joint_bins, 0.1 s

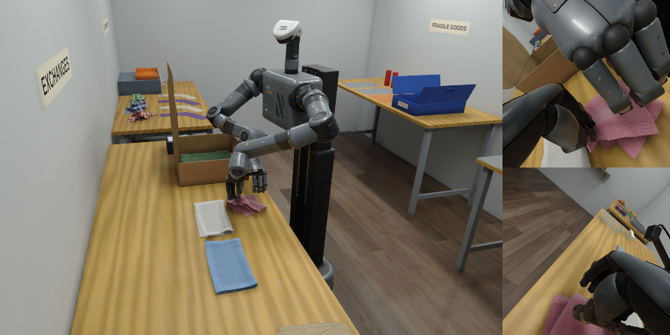R joints 54 18 -86 113 33 -57 33, 313 212 106, 0 1 -100, 20 98 1, 31, tips 17 23 124, 26 70 125, 6 71 125, -15 70 121. L joints 49 80 -74 119 111 -47 -69, 414 198 73, 0 2 -100, 19 98 2, 0, tips 17 -35 124, 24 -52 125, 6 -52 126, -13 -48 121. Torso joints 716. Base. Camera 1012 1509 860, -41 -81 -41, -89 45 1

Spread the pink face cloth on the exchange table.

129 128 129 129 129 127 128 82 128 128 128 128 128 128 128 128 128 128 128 128 127 128 127 125 126 127 126 0 128 128 128 128 128 128 128 128 128 128 128 128 128 128 128 128
